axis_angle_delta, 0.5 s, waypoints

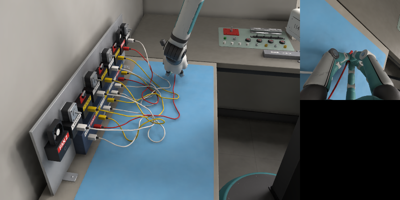R 459 -394 40, -18 -67 -72, -86 46 -21, 6, tips 0 -10 142, 7 -3 140, 5 7 141, -4 13 143, -11 -9 144. Camera 723 708 688, -10 -80 -59, -99 14 -1

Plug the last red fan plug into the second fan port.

position: 0.3 2.2 4.9; rotation: 0.02 0.08 1.00 2.6; gripper: 0.0; thumb: 0.0 1.3 -0.9; index: -1.8 0.6 -1.4; middle: -1.2 -1.7 -1.4; ring: 1.0 -2.2 -1.7; little: 2.3 1.4 -1.8
